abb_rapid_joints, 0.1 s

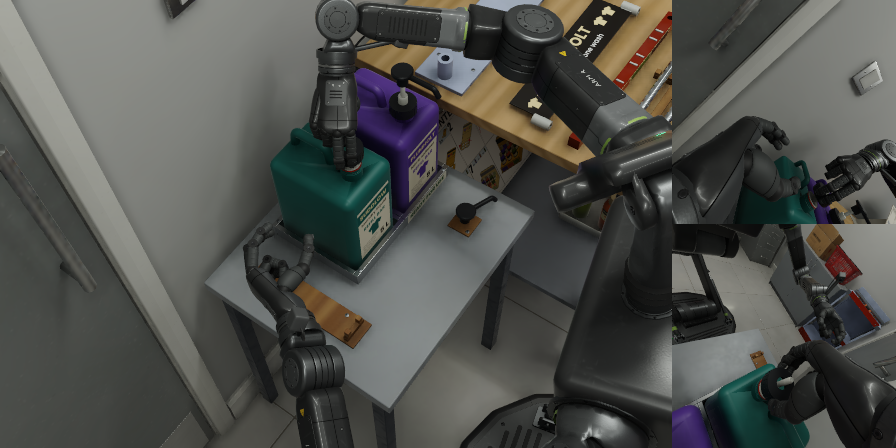R joints 99 40 -78 63 122 -96 -82, 557 -227 304, 2 1 -100, -34 94 1, 43, tips 16 17 124, 24 76 125, 6 75 126, -10 43 56, -22 42 51. L joints 51 35 -52 108 24 -18 120, 562 -14 330, 13 -99 0, -99 -13 0, 50, tips 15 -14 124, 24 -79 126, 6 -80 126, -10 -40 66, -21 -39 60. Torso joints 191. Base. Camera 127 541 1397, 29 -47 -83, -91 -41 -8
T_ROB_R: MoveAbsJ [98.6,39.9,-78.0,63.0,121.8,-95.6,-82.2], vmax, fine, tool0;
T_ROB_R: g_MoveTo 42.9;
T_ROB_R: Set_thumb [15.5,17.3,124.4];
T_ROB_R: Set_index [24.2,75.6,125.3];
T_ROB_R: Set_middle [6.4,74.8,125.5];
T_ROB_R: Set_ring [-10.1,43.1,55.8];
T_ROB_R: Set_little [-21.9,42.0,50.6];
T_ROB_L: MoveAbsJ [50.9,35.0,-51.5,108.2,23.9,-18.3,119.9], vmax, fine, tool0;
T_ROB_L: g_MoveTo 50.2;
T_ROB_L: Set_thumb [15.0,-14.2,124.3];
T_ROB_L: Set_index [23.6,-79.2,125.6];
T_ROB_L: Set_middle [6.5,-79.5,125.5];
T_ROB_L: Set_ring [-10.0,-40.3,65.8];
T_ROB_L: Set_little [-21.2,-39.4,59.5];
Set_torso [191.0];
Set_base [0.0,0.0,0.0];

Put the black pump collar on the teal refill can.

T_ROB_R: MoveAbsJ [97.0,40.2,-78.3,63.7,121.3,-94.0,-83.1], vmax, fine, tool0;
T_ROB_R: g_MoveTo 28.0;
T_ROB_R: Set_thumb [16.7,35.6,121.0];
T_ROB_R: Set_index [22.9,66.4,124.0];
T_ROB_R: Set_middle [6.4,65.7,123.3];
T_ROB_R: Set_ring [-10.4,42.5,56.1];
T_ROB_R: Set_little [-21.4,41.6,50.9];
T_ROB_L: g_MoveTo 50.4;
T_ROB_L: Set_thumb [15.1,-13.8,124.3];
T_ROB_L: Set_index [23.5,-79.0,125.5];
T_ROB_L: Set_middle [6.4,-79.3,125.5];
T_ROB_L: Set_ring [-10.0,-40.2,65.7];
T_ROB_L: Set_little [-20.9,-39.4,59.6];
Set_base [-0.1,0.2,0.0];
